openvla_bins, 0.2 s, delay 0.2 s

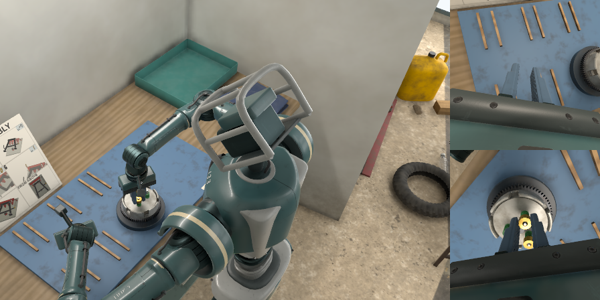R -289 162 1577, -9 69 72, -87 31 -39, 20. L -459 248 1425, -39 9 92, 87 -30 39, 21. Base. Camera 2233, 9 -69 -72

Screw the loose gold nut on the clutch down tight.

128 128 128 128 128 128 80 128 128 128 128 128 128 48 128 128 128
